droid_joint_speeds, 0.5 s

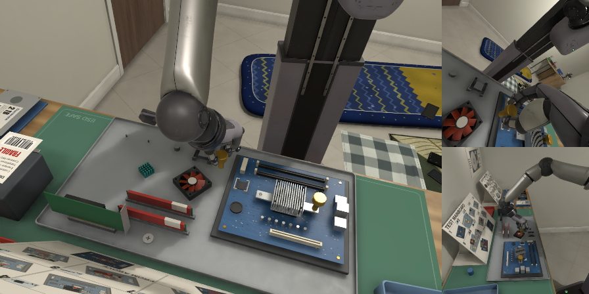R joints 114 43 14 71 -19 -82 -155, 414 -321 896, -3 5 -100, -76 64 5, 18, tips 12 24 104, 21 54 105, 5 55 105, -8 36 47. Torso joints 818. Base. Camera 832 -347 1361, -69 4 -73, 0 100 6

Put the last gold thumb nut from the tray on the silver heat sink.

[-0.20, -0.39, 0.20, -0.21, -0.09, -0.15, -0.24, 0.96, 0.000, 0.000, 0.000, 0.000, -0.002, 0.000, 0.001, 0.000, 0.000, 0.000, 0.000, 0.000, 0.000, 0.000, 0.000, 0.000]
